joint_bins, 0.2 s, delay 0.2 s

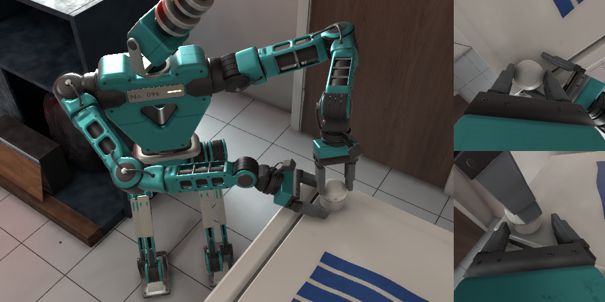R joints 68 -24 -75 59 -128 31 8, 435 380 19, 26 89 -38, 96 -28 0, 86. L joints -18 109 25 108 -79 73 26, 440 404 65, 31 -1 -95, 0 -100 1, 61. Torso joints 44. Camera 1207 51 966, -72 9 -69, 16 99 -4

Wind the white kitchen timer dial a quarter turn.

128 128 128 128 128 128 128 212 127 129 128 129 128 127 129 136 128
